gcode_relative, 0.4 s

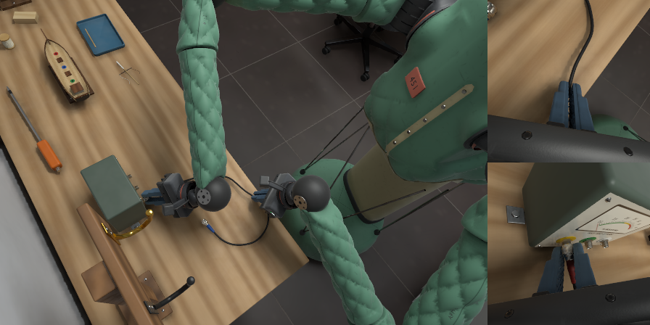R 840 4 39, 77 -32 -55, 24 -66 71, 14. L 546 67 37, 39 -36 -85, -68 -73 0, 4. Camera 764 326 897, -22 -39 -90, -96 26 12

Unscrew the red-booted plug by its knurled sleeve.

T1 G91 G1 X-0.8 Y-0.2 Z0.1 A-12.8 B-4.5 C0.2 S0.0
T2 G91 G1 X-0.1 Y-0.7 Z0.1 A0.0 B0.0 C0.0 S0.0
